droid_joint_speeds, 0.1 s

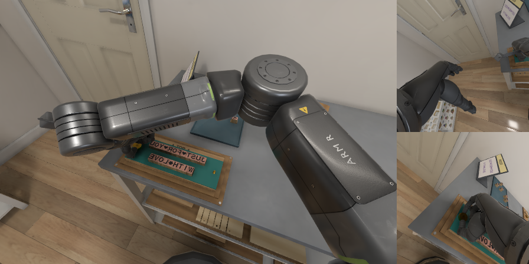R joints 114 -3 -96 95 67 -102 119, 492 86 25, 0 0 -100, 91 -41 0, 9, tips 15 30 107, 18 63 108, 7 45 62, -10 43 56, -22 41 51. L joints 25 114 32 118 111 -84 38, 385 334 276, 0 0 -100, -100 0 0, 96, tips 15 12 123, 21 -106 124, 4 -106 125, -13 -107 122, -28 -104 102. Torso joints 137. Base. Head -12 35. Camera 198 -15 406, 64 -17 -75, -20 -98 5

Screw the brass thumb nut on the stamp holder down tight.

[-0.02, -0.06, 0.02, -0.09, 0.05, -0.12, 0.17, 1.00, 0.000, 0.000, 0.000, 0.000, 0.000, 0.000, 0.000, 0.000, 0.000, 0.000, 0.000, 0.000, 0.000, 0.000, 0.000, 0.00, 0.00, 0.00, 0.00, 0.00, 0.00, 0.00, 0.00, 0.000, 0.000, 0.000, 0.000, 0.000, 0.000, 0.000, 0.000, 0.000, 0.000, 0.000, 0.000, 0.000, 0.000, 0.000, 0.000, 0.000, 0.000, 0.00, 0.00, 0.00]
